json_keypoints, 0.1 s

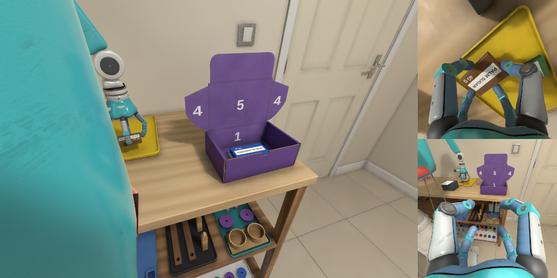R 343 -182 206, 10 98 -15, 68 -18 -71, 60, tips 0 -37 123, 36 0 123, 0 36 123, -37 0 123. L 165 614 58, 0 0 -100, -99 15 0, 64, tips 0 38 123, 37 0 123, 0 -40 123, -23 0 120. Base. Head 57 31. Camera 124 76 338, 46 72 -52, 84 -54 0
{"right": {"points": [330.9, -300.5, 223.5, 315.7, -175.4, 234.1, 370.2, -189.4, 177.6], "thumb": [0.0, -36.7, 123.3], "index": [36.3, 0.0, 123.1], "middle": [0.0, 36.4, 123.1], "ring": [-36.5, 0.0, 123.0]}, "left": {"points": [164.3, 613.1, 177.9, 122.8, 619.9, 57.8, 206.3, 607.3, 58.0], "thumb": [0.0, 38.1, 123.2], "index": [37.2, 0.0, 122.7], "middle": [0.0, -39.7, 123.2], "ring": [-23.1, 0.0, 120.2]}, "base": [0.0, 0.0, 0.000], "head": [1.001, 0.549]}

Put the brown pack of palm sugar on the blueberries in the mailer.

{"right": {"points": [331.0, -300.7, 223.4, 315.6, -175.6, 234.2, 370.5, -189.7, 177.3], "thumb": [0.0, -37.0, 123.3], "index": [36.6, 0.0, 123.2], "middle": [0.0, 36.8, 123.1], "ring": [-36.3, 0.0, 123.1]}, "left": {"points": [181.7, 576.9, 210.1, 147.9, 583.7, 90.0, 217.0, 572.6, 90.3], "thumb": [0.0, 26.7, 120.4], "index": [24.6, 0.0, 119.8], "middle": [0.0, -23.8, 119.7], "ring": [-21.8, 0.0, 120.0]}, "base": [-0.1, 0.0, 0.000], "head": [0.999, 0.550]}
